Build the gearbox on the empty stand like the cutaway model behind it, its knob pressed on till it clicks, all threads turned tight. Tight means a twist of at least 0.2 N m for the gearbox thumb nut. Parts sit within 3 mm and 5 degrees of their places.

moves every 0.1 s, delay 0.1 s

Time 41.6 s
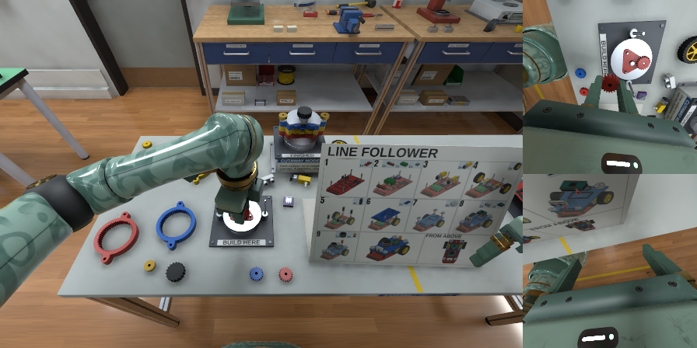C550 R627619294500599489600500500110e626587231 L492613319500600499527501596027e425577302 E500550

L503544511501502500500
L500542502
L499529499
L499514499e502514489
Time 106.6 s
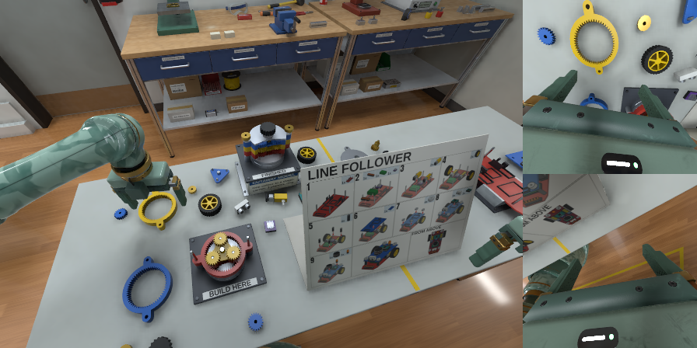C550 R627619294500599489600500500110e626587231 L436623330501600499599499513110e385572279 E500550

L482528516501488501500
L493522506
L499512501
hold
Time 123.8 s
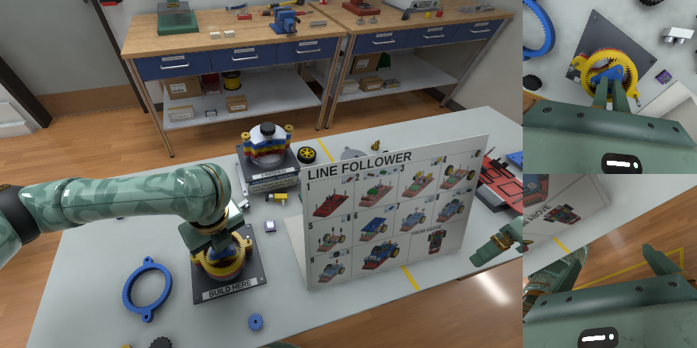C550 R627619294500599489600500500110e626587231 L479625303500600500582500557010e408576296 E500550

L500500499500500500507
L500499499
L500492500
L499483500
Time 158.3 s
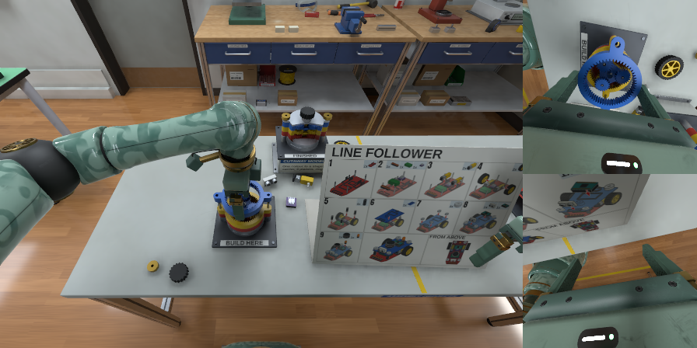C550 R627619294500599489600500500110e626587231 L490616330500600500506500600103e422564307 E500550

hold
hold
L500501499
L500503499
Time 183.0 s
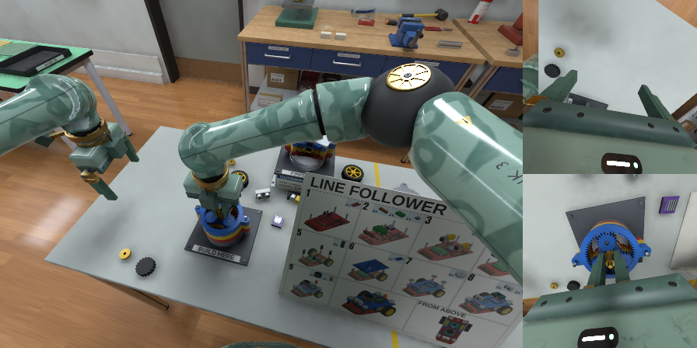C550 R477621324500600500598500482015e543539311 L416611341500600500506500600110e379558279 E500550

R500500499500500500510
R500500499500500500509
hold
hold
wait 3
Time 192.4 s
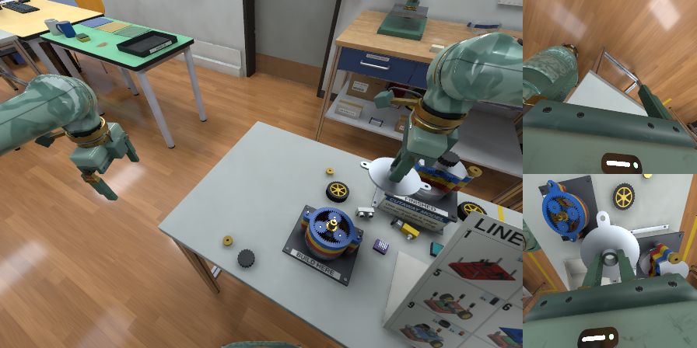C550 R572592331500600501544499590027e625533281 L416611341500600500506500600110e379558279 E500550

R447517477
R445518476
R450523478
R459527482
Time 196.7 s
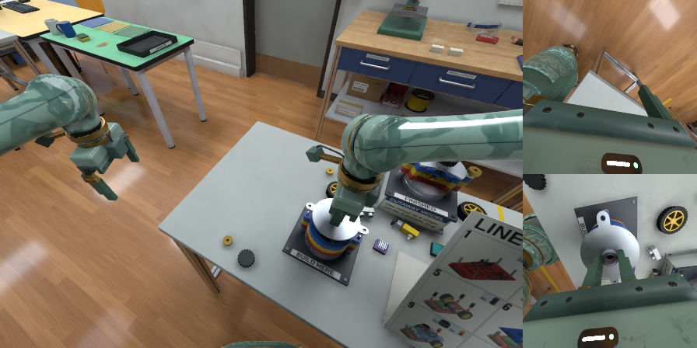C550 R543611317500600500543500590027e611540296 L416611341500600500506500600110e379558279 E500550

R501504500
R500504500
R500504500
R500504499
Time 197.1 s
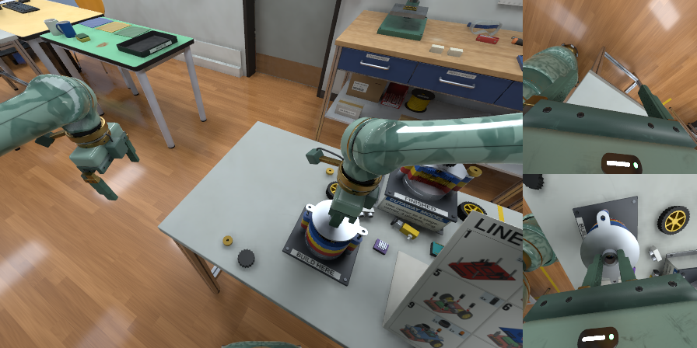C550 R544613317500600500543500590027e611541296 L416611341500600500506500600110e379558279 E500550

R500504499
R500504499
R500504499
R500503499
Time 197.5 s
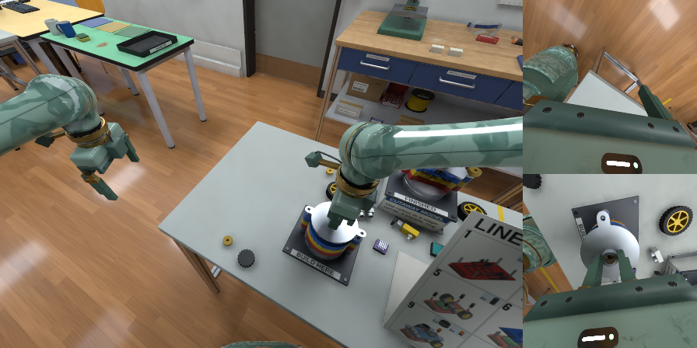C550 R544615317500600500543500590027e611543296 L416611341500600500506500600110e379558279 E500550

R500504500
R500505500
R500505499
R500505499
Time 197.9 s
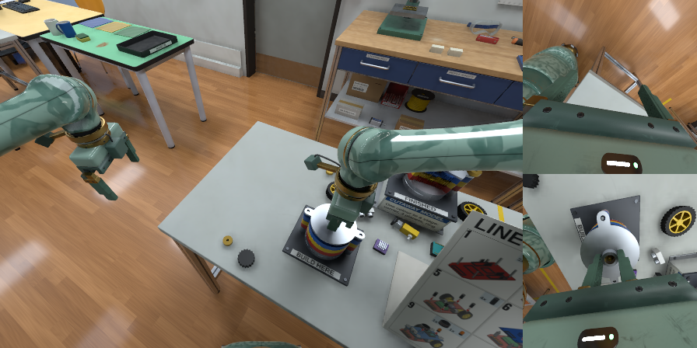C550 R544617317500600500543500590027e611544297 L416611341500600500506500600110e379558279 E500550

R500505499
R500504500
R500504500
R500504500
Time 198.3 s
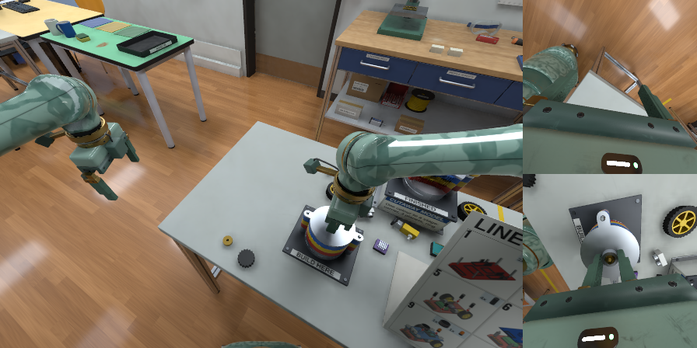C550 R544620317500600500544500590027e611546297 L416611341500600500506500600110e379558279 E500550

hold
R500499500
hold
hold
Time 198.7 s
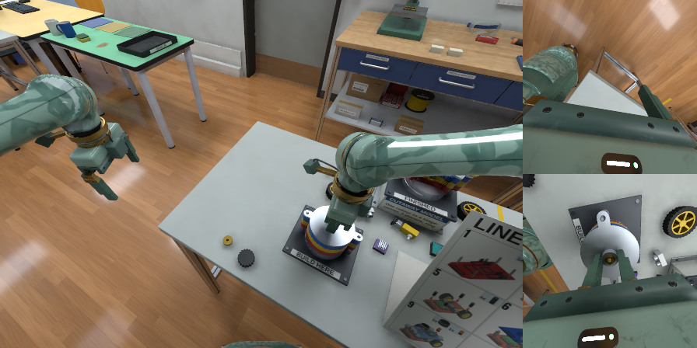C550 R544620317500600501543499590027e610546297 L416611341500600500506500600110e379558279 E500550

hold
hold
hold
R501500500500500500510
R501500500500500500507
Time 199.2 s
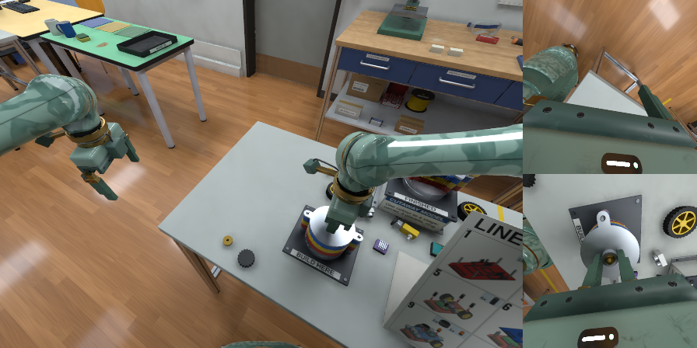C550 R544620317500600500543500590027e610546297 L416611341500600500506500600110e379558279 E500550

hold
hold
R500495499
R500486499
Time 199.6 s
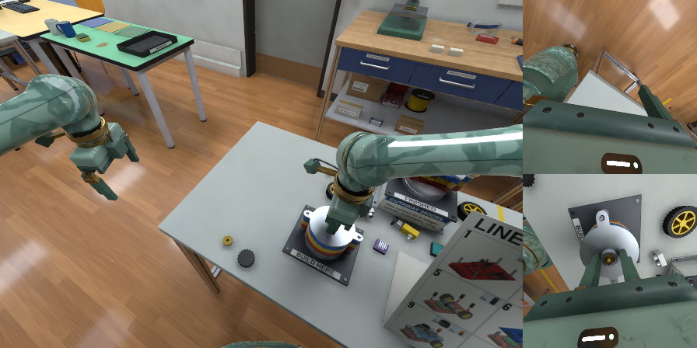C550 R544620317500600500543500590034e611546297 L416611341500600500506500600110e379558279 E500550

R493475498
R481466495
R465473492
R449492488
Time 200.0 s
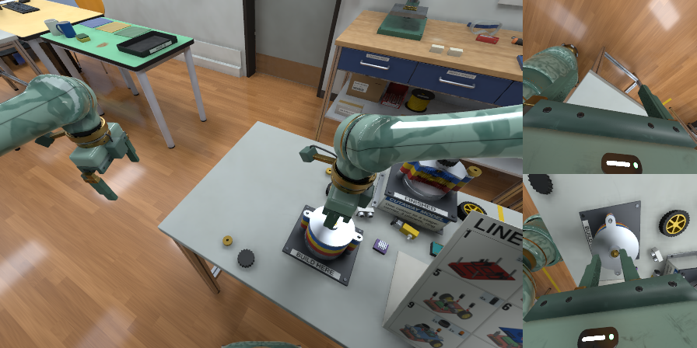C550 R538609316500600501543499590034e609540298 L416611341500600500506500600110e379558279 E500550

R439507486499500500522
R436512485
R437515485
R439520485
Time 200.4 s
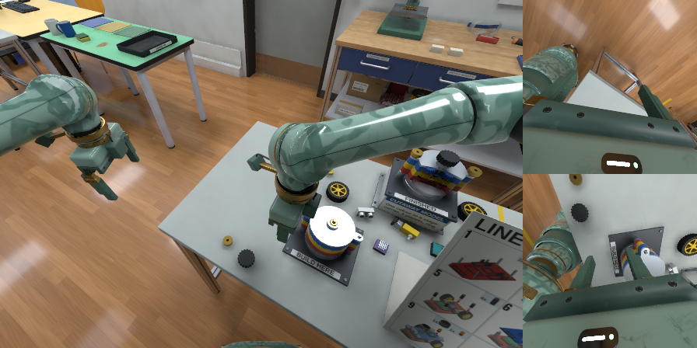C550 R513611310501600500543500590056e586538309 L416611341500600500506500600110e380558279 E500550

R449531488
R465546492
R481547495
R493536497
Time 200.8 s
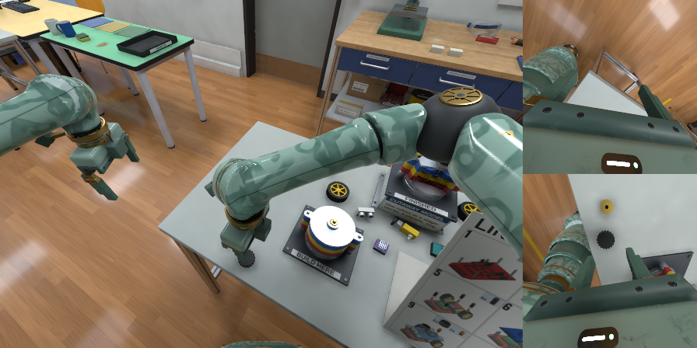C550 R494627305501600499543500590056e564548313 L416611341500600500506500600110e380558279 E500550

R499522499
hold
hold
hold
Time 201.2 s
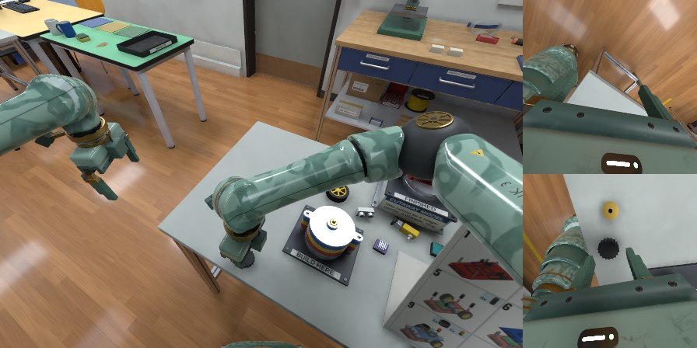C550 R493634305500600500543500590056e561556312 L416611341500600500506500600110e379558279 E500550

R500504500
R499509499
R499515498
R499518498
R499516498
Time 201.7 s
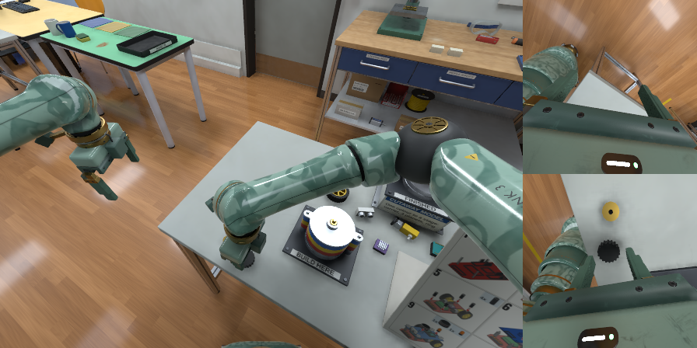C550 R493638305500600500543500590056e560558311 L416611341500600500506500600110e379558279 E500550

R500511499
hold
R500501500
hold
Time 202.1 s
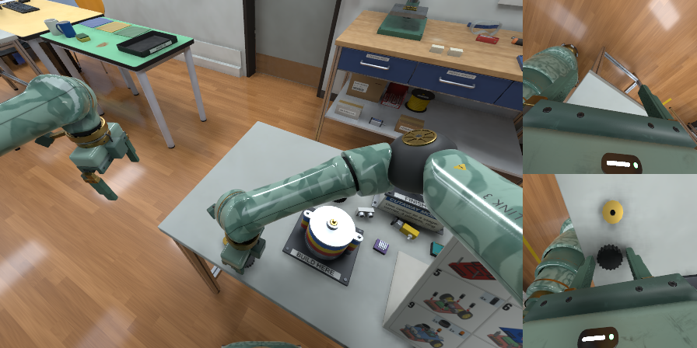C550 R493643305500600500543500590056e560562310 L416611341500600500506500600110e379558279 E500550

R500500499500500500460
R500500499500500500460
R500499500500500500460
hold
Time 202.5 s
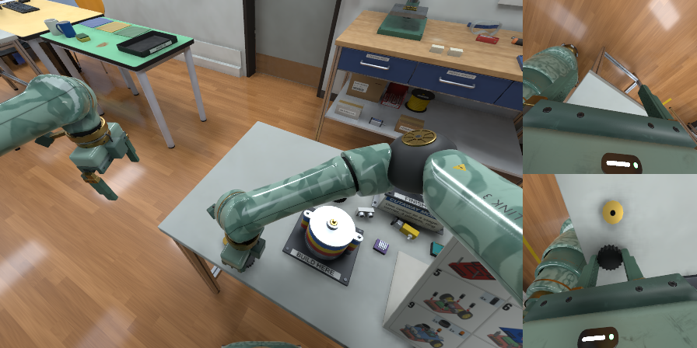C550 R492643304500600500543500590041e560562310 L416611341500600500506500600110e379558279 E500550

hold
R501500499
hold
hold
hold
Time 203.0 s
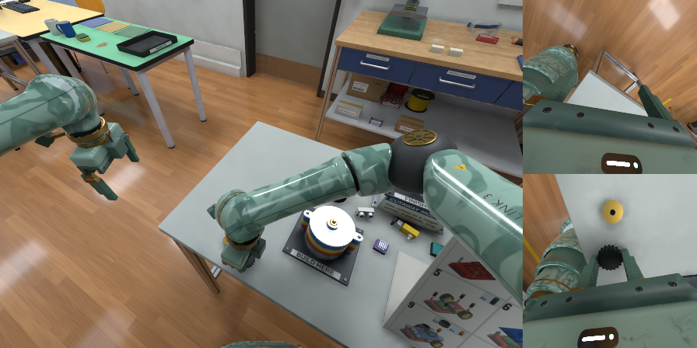C550 R493643304500600500543500590041e560562310 L416611341500600500506500600110e379558279 E500550

R500492500
R500482500
R500466500
R502453500e507470506
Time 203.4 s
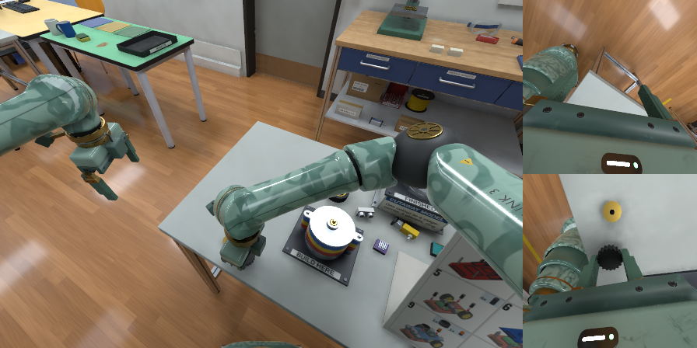C550 R493638304500600500543500590041e560559311 L416611341500600500506500600110e379558279 E500550

R511446502
R523448505500499500500
R537459509500498500500
R549471511500497499500
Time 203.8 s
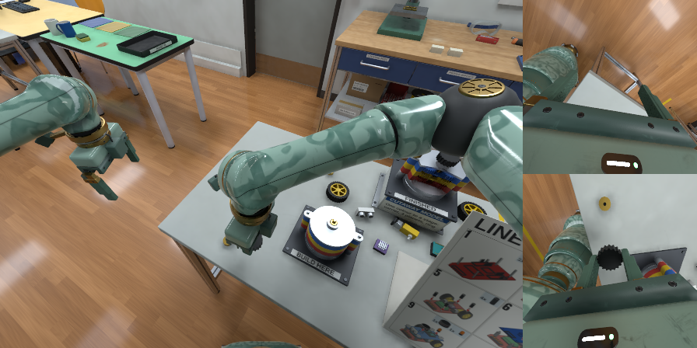C550 R499617306499600501542500591041e567545313 L416611341500600500506500600110e380558279 E500550

R556480512500497499500
R558484513499498499500
R559486513499498500500
R558488513500497500500
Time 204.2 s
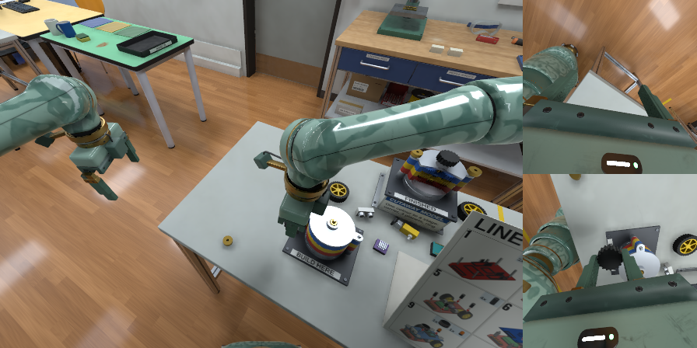C550 R522608312499600500539500592041e590537308 L416611341500600500506500600110e379558279 E500550

R554496512500497499500
R545506510500498499500
R528514506500499499500
R511516502
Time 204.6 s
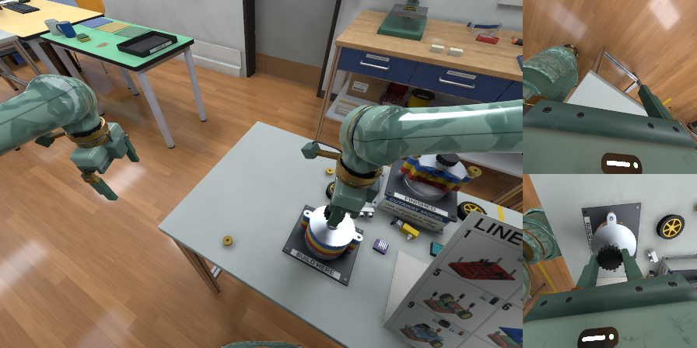C550 R543608317499600500536500593041e610538297 L416611341500600500506500600110e379558279 E500550

R501511500
hold
hold
hold
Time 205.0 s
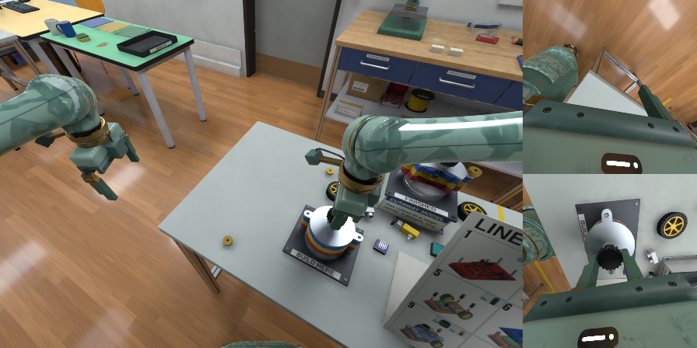C550 R544612317500600500536500593041e612541296 L416611341500600500506500600110e379558279 E500550

R500501500
R499503500
R499504500
R500504499
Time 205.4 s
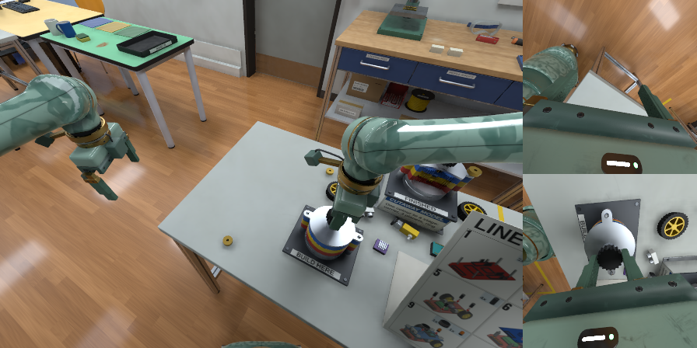C550 R544613317500600500536500593041e611541296 L416611341500600500506500600110e379558279 E500550

R500504499
R500504499
R500505500
R500505500
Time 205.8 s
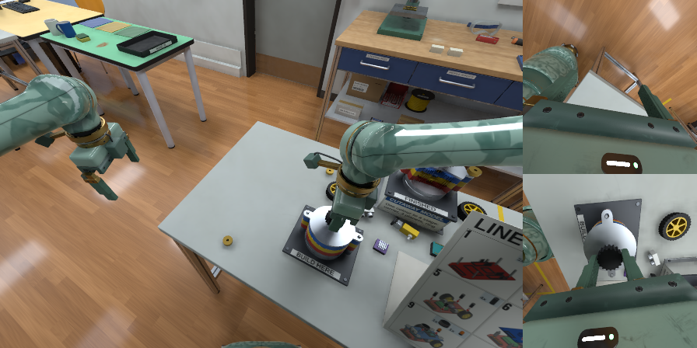C550 R544615317500600500536500593041e611542296 L416611341500600500506500600110e379558279 E500550

R500505500
R500504499
R500499500
hold
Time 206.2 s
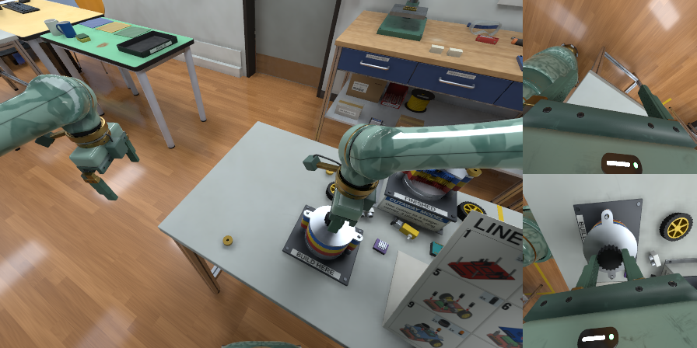C550 R544616317500600500536500593041e611543297 L416611341500600500506500600110e379558279 E500550

R500500500
hold
hold
hold
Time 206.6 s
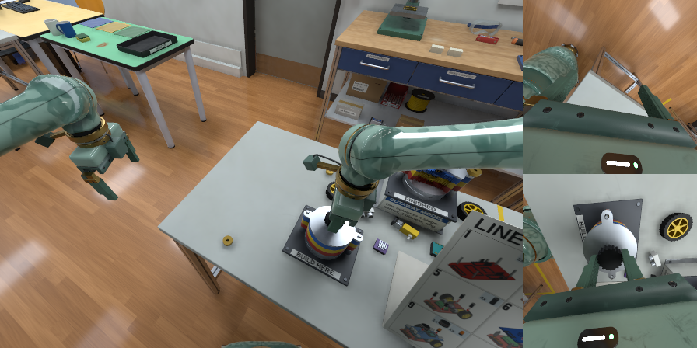C550 R544616317500600500536500593041e611543296 L416611341500600500506500600110e379558279 E500550

hold
R501502500
R501504500
R500505500
R500507500
R501509500
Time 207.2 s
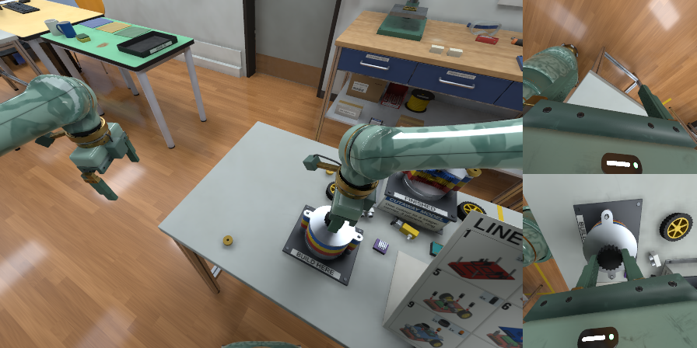C550 R544616317500600500536500593041e611543297 L416611341500600500506500600110e379558279 E500550

R501511499
R501512499
R501513499
hold
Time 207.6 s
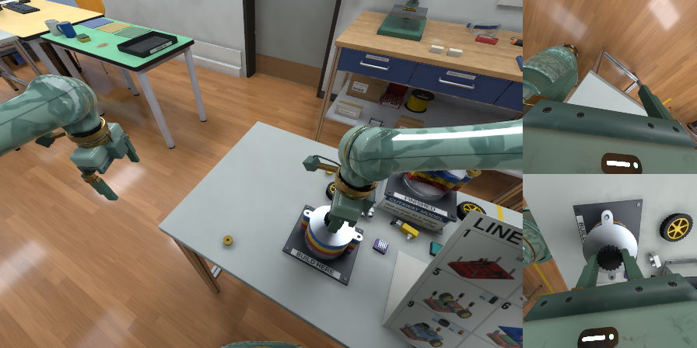C550 R544617317500600501536499593041e611544297 L416611341500600500506500600110e380558279 E500550

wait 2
R501508500
R501504500
R501501500
R501498499
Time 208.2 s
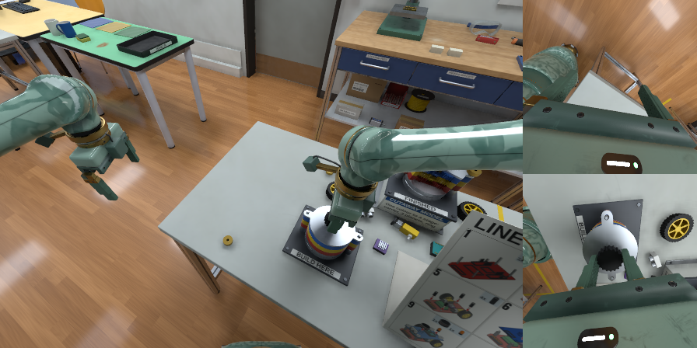C550 R544617317500600500536500593041e611544297 L416611341500600500506500600110e380558279 E500550

R501497499
hold
hold
R500499500
R500499500500500500511
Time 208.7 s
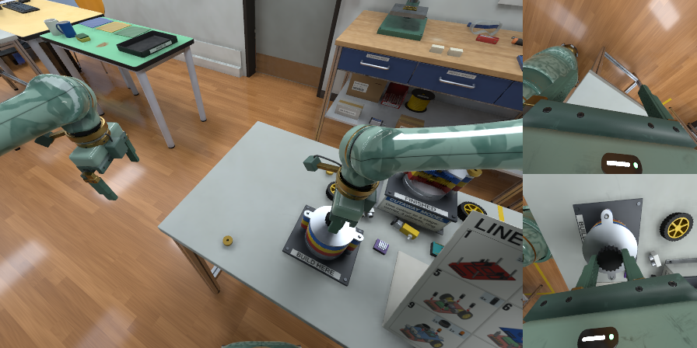C550 R544616317500600500536500593041e611543296 L416611341500600500506500600110e379558279 E500550

hold
hold
hold
R500499499
R500492499
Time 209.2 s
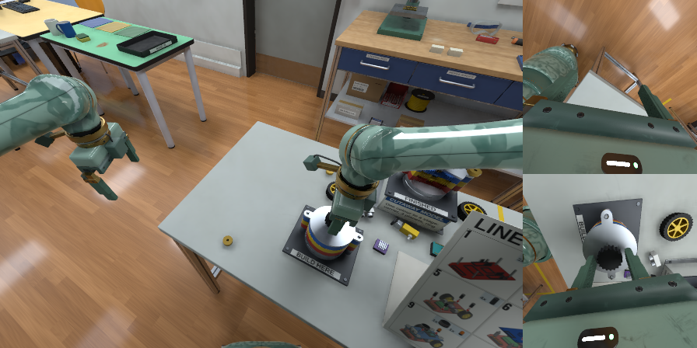C550 R544616317500600500536500593052e611543296 L416611341500600500506500600110e379558279 E500550

R501483502
R504475513
R507474526
R511486543
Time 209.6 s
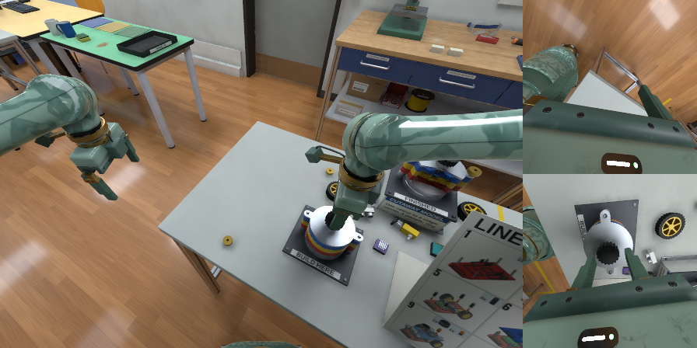C550 R544610319500600500536500593052e612539296 L416611341500600500506500600110e379558279 E500550

R515502555500500500488
R516511559
R517513560
R516512561
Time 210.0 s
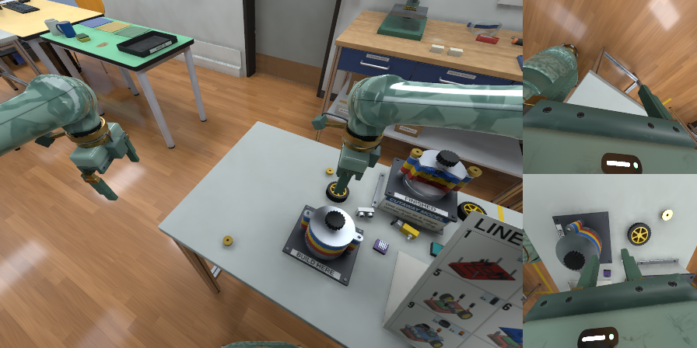C550 R550608340499600499536501593040e608540298 L416611341500600500506500600110e379558279 E500550

R516513560
R515520558
R514529552
R510540536
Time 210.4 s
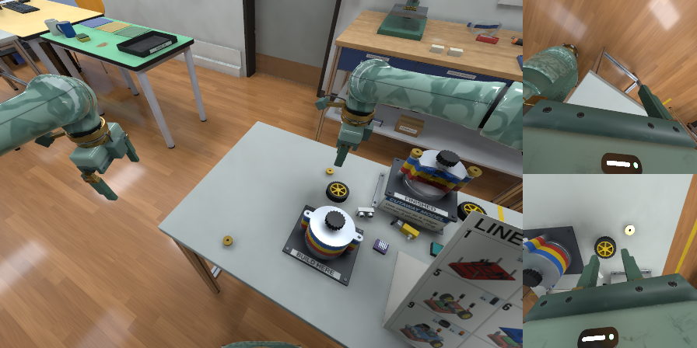C550 R557614365499600499536502593040e596547306 L416611341500600500506500600110e379558279 E500550

R506547520
R503541509
R501528503
R500514500
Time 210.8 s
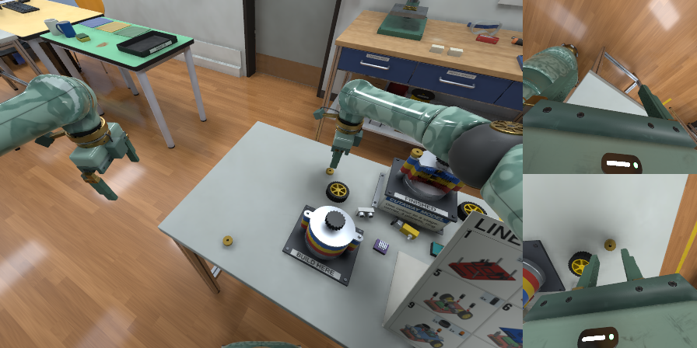C550 R560631376499600499536502593040e581558309 L416611341500600500506500600110e379558279 E500550

hold
hold
hold
R499503500
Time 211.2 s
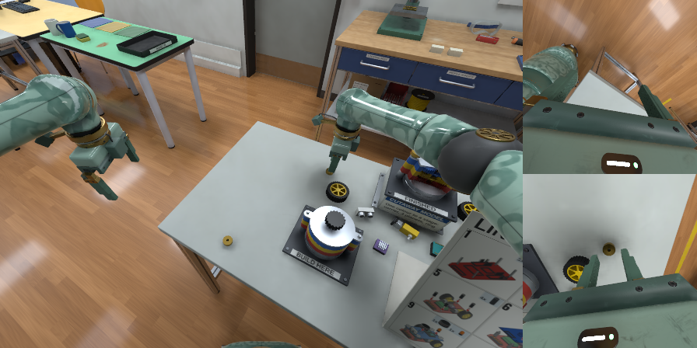C550 R560635376500600500536501593040e580560309 L416611341500600500506500600110e379558279 E500550

R499507500
R498513499
R499517499
R499516499
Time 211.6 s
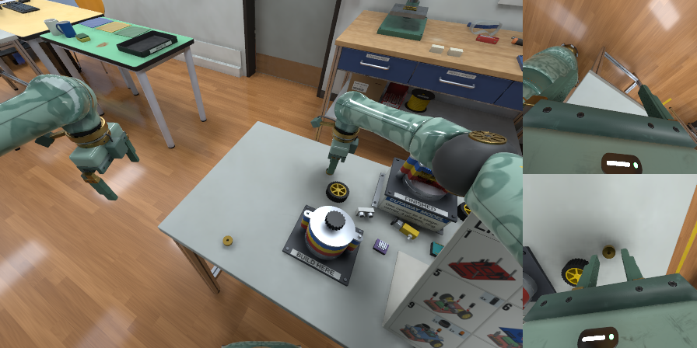C550 R559638376499600500536500593040e578562309 L416611341500600500506500600110e379558279 E500550

R500510500
hold
R500501500
hold
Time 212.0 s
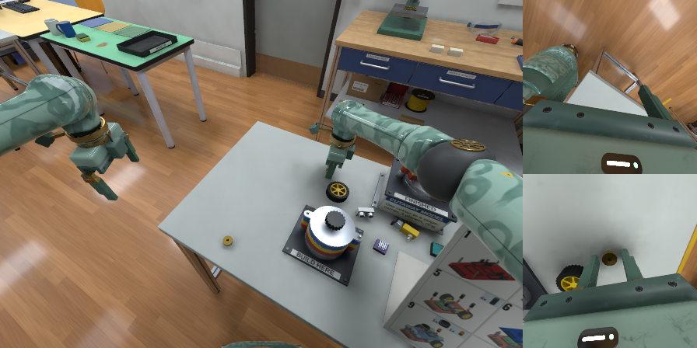C550 R559643376500600500536501593040e574565308 L416611341500600500506500600110e379558279 E500550

R500500499501500500460
hold
R501499500500500500500
hold
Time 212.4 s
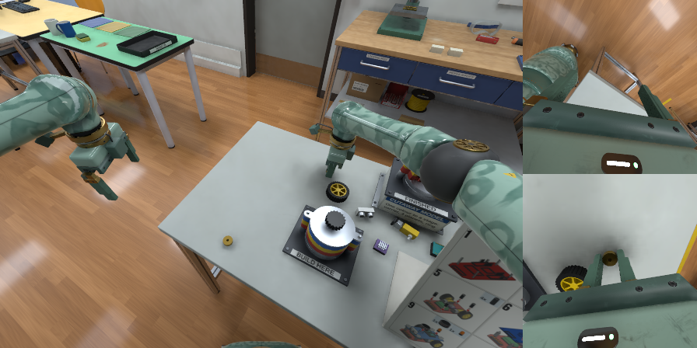C550 R559643376500600500536500593023e575565308 L416611341500600500506500600110e379558279 E500550

hold
hold
hold
R500490499
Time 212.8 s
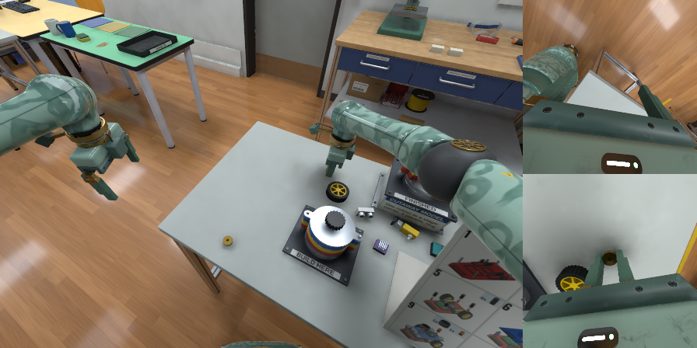C550 R559643376500600500536500593023e574565308 L416611341500600500506500600110e379558279 E500550

R499479499500499500500
R497462494500495500500e527475501
R493452487500489500500e535468499
R486456471499476500500
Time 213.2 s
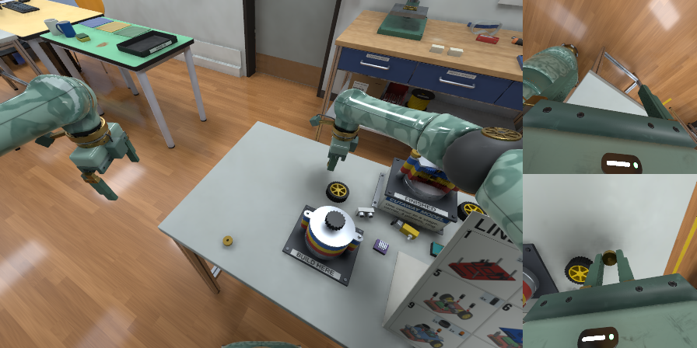C550 R558634375500600501533499594023e581560308 L416611341500600500506500600110e379558279 E500550

R478468457499464500500
R474474450499457500500
R473476448499456500500
R472476449499455500500
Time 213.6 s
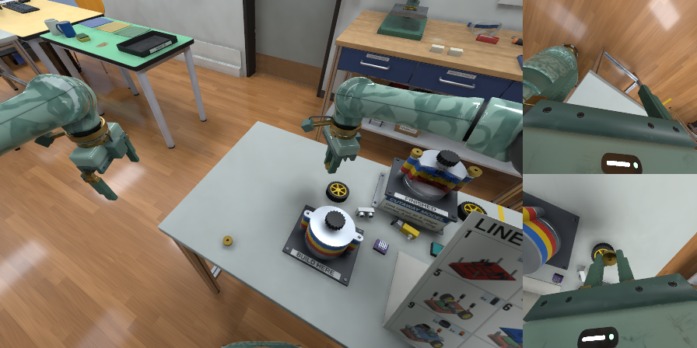C550 R549618357500600501479499598023e596551305 L416611341500600500506500600110e379558279 E500550

R472477450498456500500
R472476450498456500500
R473479451499457501500
R477495456499462501500
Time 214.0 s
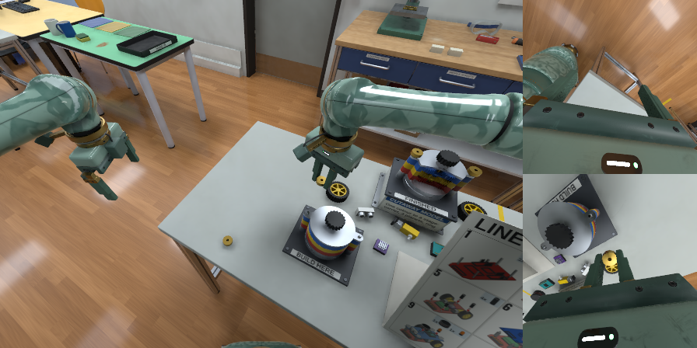C550 R537608336500600501425500566023e601547303 L416611341500600500506500600110e379558279 E500550

R482512466499470500500
R489521480499482500500
R495521492
R499513498
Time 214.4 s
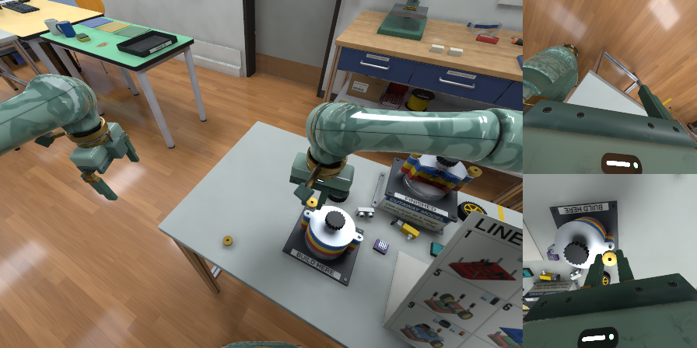C550 R531613325500600500406500535023e600550303 L416611341500600500506500600110e379558279 E500550

hold
hold
hold
R500500500
R500502500
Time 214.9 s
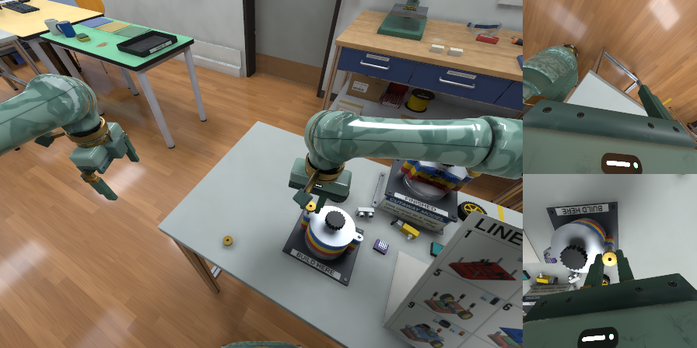C550 R531615325500600500407500535023e600553303 L416611341500600500506500600110e379558279 E500550

R499504499
R499505499
R500505499
R500505499
